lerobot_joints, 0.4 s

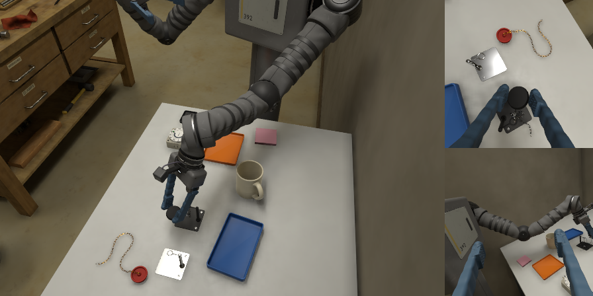R joints 5 38 32 130 -81 106 -63, 319 -230 381, 6 100 -7, 99 -7 -9, 124. L joints 50 -14 10 64 134 109 -52, 750 139 84, 40 -10 -91, -26 -97 0, 37. Camera 1052 516 806, -56 -40 -72, -58 81 0
{"right_j1.pos": 5.4, "right_j2.pos": 37.6, "right_j3.pos": 31.8, "right_j4.pos": 129.8, "right_j5.pos": -81.0, "right_j6.pos": 105.6, "right_j7.pos": -63.0, "right_grip.pos": 100, "left_j1.pos": 50.1, "left_j2.pos": -14.1, "left_j3.pos": 10.2, "left_j4.pos": 64.4, "left_j5.pos": 133.8, "left_j6.pos": 108.9, "left_j7.pos": -51.8, "left_grip.pos": 30}

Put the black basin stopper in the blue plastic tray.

{"right_j1.pos": 5.4, "right_j2.pos": 37.6, "right_j3.pos": 31.8, "right_j4.pos": 129.8, "right_j5.pos": -81.0, "right_j6.pos": 105.6, "right_j7.pos": -63.0, "right_grip.pos": 100, "left_j1.pos": 50.3, "left_j2.pos": -9.8, "left_j3.pos": 1.0, "left_j4.pos": 81.6, "left_j5.pos": 124.3, "left_j6.pos": 136.2, "left_j7.pos": -60.4, "left_grip.pos": 20}
